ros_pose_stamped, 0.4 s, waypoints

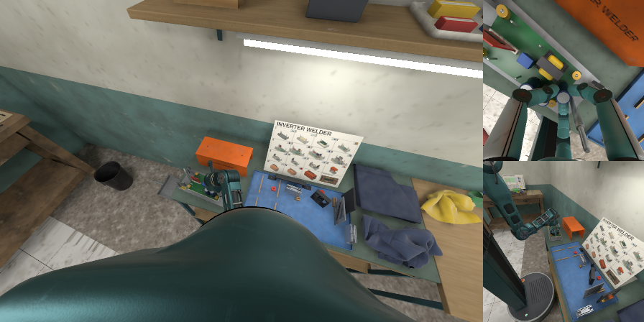R 400 193 75, 19 5 -98, -1 -100 -5, 18, tips 0 -17 152, 14 8 151, -16 9 151. Base. Camera 98 13 843, 53 10 -84, 19 -98 0
pose: {position: {x: 0.4005, y: 0.1926, z: 0.0752}, orientation: {x: -0.995, y: 0.007, z: -0.095, w: 0.026}}
gripper: {position: 0.0182}
thumb: {thumb_x: 0.0000, thumb_y: -0.0171, thumb_z: 0.1518}
index: {index_x: 0.0143, index_y: 0.0083, index_z: 0.1512}
middle: {middle_x: -0.0161, middle_y: 0.0093, middle_z: 0.1515}
base: {forward: 0.0000, left: 0.0000, turn_left: 0.000}

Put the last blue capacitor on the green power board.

pose: {position: {x: 0.4010, y: 0.1929, z: 0.0694}, orientation: {x: -0.995, y: 0.007, z: -0.096, w: 0.027}}
gripper: {position: 0.0034}
thumb: {thumb_x: 0.0000, thumb_y: 0.0063, thumb_z: 0.1389}
index: {index_x: -0.0107, index_y: -0.0077, index_z: 0.1333}
middle: {middle_x: 0.0109, middle_y: -0.0087, middle_z: 0.1305}
